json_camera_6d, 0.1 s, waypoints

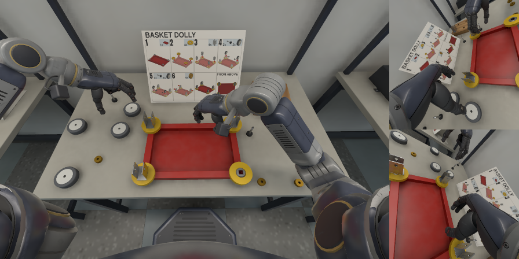R 44 -20 543, 0 50 87, -78 -54 31, 48, tips 15 16 124, 24 78 125, 6 79 126, -10 40 66, -22 39 60. L -254 -85 536, 0 54 84, -82 49 -31, 89, tips 15 5 124, 24 -99 126, 7 -99 126, -10 -40 66, -21 -39 59. Base. Head 0 57. Camera 597, 0 -54 -84
{"right": {"position": [0.044, -0.020, 0.543], "rotation": [-0.620, 0.681, -0.389, -0.784, -0.538, 0.309], "gripper": 0.048, "thumb": [0.015, 0.016, 0.124], "index": [0.024, 0.078, 0.125], "middle": [0.006, 0.079, 0.126], "ring": [-0.010, 0.040, 0.066], "little": [-0.022, 0.039, 0.060]}, "left": {"position": [-0.254, -0.085, 0.536], "rotation": [0.576, 0.689, -0.439, -0.817, 0.486, -0.310], "gripper": 0.089, "thumb": [0.015, 0.005, 0.124], "index": [0.024, -0.099, 0.126], "middle": [0.007, -0.099, 0.126], "ring": [-0.010, -0.040, 0.066], "little": [-0.021, -0.039, 0.059]}, "base": [0.000, 0.000, 0.000], "head": [0.002, 0.998]}

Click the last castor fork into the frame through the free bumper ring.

{"right": {"position": [0.105, -0.051, 0.563], "rotation": [-0.742, 0.581, -0.336, -0.671, -0.637, 0.380], "gripper": 0.048, "thumb": [0.015, 0.015, 0.124], "index": [0.024, 0.079, 0.125], "middle": [0.006, 0.079, 0.126], "ring": [-0.010, 0.040, 0.066], "little": [-0.021, 0.039, 0.060]}, "left": {"position": [-0.254, -0.085, 0.536], "rotation": [0.576, 0.689, -0.439, -0.817, 0.486, -0.310], "gripper": 0.089, "thumb": [0.015, 0.005, 0.124], "index": [0.023, -0.098, 0.125], "middle": [0.007, -0.099, 0.126], "ring": [-0.010, -0.040, 0.065], "little": [-0.021, -0.039, 0.059]}, "base": [0.000, 0.000, 0.000], "head": [0.004, 0.989]}
